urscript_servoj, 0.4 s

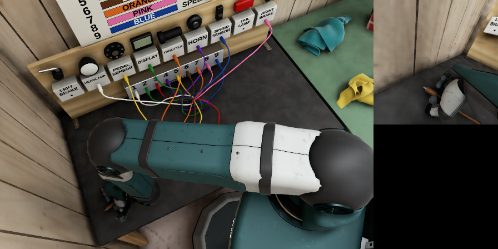R joints -11 94 92 -50 40, 536 129 3, 15 43 -89, 94 -34 0, 12, tips 17 28 106, 17 66 107, 6 43 74. Torso joints 935. Base. Camera 188 181 990, 21 -39 -90, -92 -39 -4
servoj([-0.1962, 1.6363, 1.5988, -0.8687, 0.7030])
rq_move(223)
set_thumb([0.017, 0.028, 0.106])
set_index([0.017, 0.066, 0.107])
set_middle([0.006, 0.043, 0.074])
set_torso([0.935])
set_base([0.000, 0.000, 0.0000])

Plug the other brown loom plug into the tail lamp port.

servoj([-0.1981, 1.6588, 1.5725, -0.8658, 0.7048])
rq_move(222)
set_index([0.017, 0.067, 0.108])
set_base([0.000, 0.000, -0.0001])
